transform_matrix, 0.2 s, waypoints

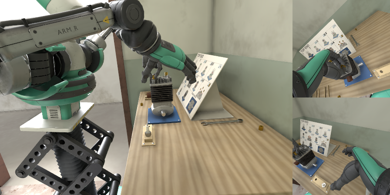R 419 -205 251, -8 57 -82, 99 15 1, 96, tips 15 -17 120, 21 111 121, 4 111 122, -13 112 119, -28 109 99. L 385 67 211, -1 1 -100, -100 -7 1, 1, tips 18 -39 123, 24 -58 124, 6 -52 123, -10 -40 60, -21 -39 55. Base. Camera 373 -680 347, -3 95 -30, 100 1 -9
right matrix: -0.122 0.989 -0.079 0.419 0.809 0.146 0.569 -0.205 0.574 0.006 -0.819 0.251; gripper: 0.096; thumb: 0.015 -0.017 0.120; index: 0.021 0.111 0.121; middle: 0.004 0.111 0.122; ring: -0.013 0.112 0.119; little: -0.028 0.109 0.099
left matrix: 0.067 -0.998 -0.010 0.385 -0.998 -0.067 0.010 0.067 -0.011 0.010 -1.000 0.211; gripper: 0.001; thumb: 0.018 -0.039 0.123; index: 0.024 -0.058 0.124; middle: 0.006 -0.052 0.123; ring: -0.010 -0.040 0.060; little: -0.021 -0.039 0.055
base: 0.000 0.000 0.000

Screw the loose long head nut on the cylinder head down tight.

right matrix: -0.122 0.989 -0.080 0.420 0.810 0.146 0.569 -0.206 0.574 0.004 -0.819 0.251; middle: 0.004 0.111 0.123; little: -0.028 0.110 0.099
left matrix: -0.401 -0.916 -0.002 0.387 -0.916 0.401 0.002 0.066 -0.001 0.002 -1.000 0.212; gripper: 0.000; thumb: 0.015 -0.055 0.117; index: 0.022 -0.050 0.122; middle: 0.006 -0.049 0.122; ring: -0.010 -0.040 0.058; little: -0.021 -0.039 0.053
base: 0.000 0.000 -0.001
